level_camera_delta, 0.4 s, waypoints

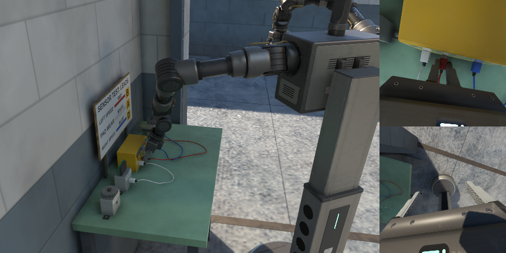R 484 433 1790, 0 100 0, 93 0 36, 110. L -182 825 1339, -39 92 6, 15 0 99, 17. Camera 869, 1 44 90, 100 -3 0

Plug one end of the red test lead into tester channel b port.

R498500500 L480500502501500505483
